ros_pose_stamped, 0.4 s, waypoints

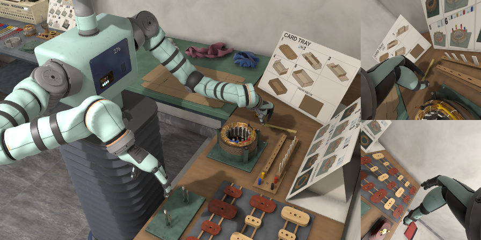R 457 -325 1166, 0 0 -100, 100 0 0, 81, tips 13 -10 103, 18 89 104, 3 90 105. L 528 303 935, 2 9 -100, -36 -93 -9, 7, tips 13 -26 105, 13 -53 106, 5 -37 62. Base. Camera 835 -728 1765, -45 65 -61, 85 52 -7
right_pose: {position: {x: 0.4573, y: -0.3245, z: 1.1656}, orientation: {x: -0.707, y: -0.707, z: 0.000, w: 0.002}}
right_gripper: {position: 0.0806}
right_thumb: {thumb_x: 0.0126, thumb_y: -0.0104, thumb_z: 0.1033}
right_index: {index_x: 0.0178, index_y: 0.0890, index_z: 0.1043}
right_middle: {middle_x: 0.0034, middle_y: 0.0896, middle_z: 0.1053}
left_pose: {position: {x: 0.5280, y: 0.3032, z: 0.9351}, orientation: {x: -0.982, y: 0.185, z: -0.004, w: 0.048}}
left_gripper: {position: 0.0067}
left_thumb: {thumb_x: 0.0127, thumb_y: -0.0257, thumb_z: 0.1046}
left_index: {index_x: 0.0129, index_y: -0.0532, index_z: 0.1056}
left_middle: {middle_x: 0.0052, middle_y: -0.0368, middle_z: 0.0620}
base: {forward: 0.0000, left: 0.0000, turn_left: 0.000}

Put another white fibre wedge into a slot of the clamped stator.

right_pose: {position: {x: 0.4572, y: -0.3246, z: 1.1656}, orientation: {x: -0.707, y: -0.707, z: 0.000, w: 0.001}}
right_thumb: {thumb_x: 0.0126, thumb_y: -0.0103, thumb_z: 0.1033}
left_pose: {position: {x: 0.5858, y: 0.3218, z: 0.9207}, orientation: {x: -0.907, y: 0.420, z: -0.014, w: 0.036}}
left_gripper: {position: 0.0073}
left_thumb: {thumb_x: 0.0126, thumb_y: -0.0247, thumb_z: 0.1047}
left_index: {index_x: 0.0130, index_y: -0.0534, index_z: 0.1057}
left_middle: {middle_x: 0.0052, middle_y: -0.0368, middle_z: 0.0616}
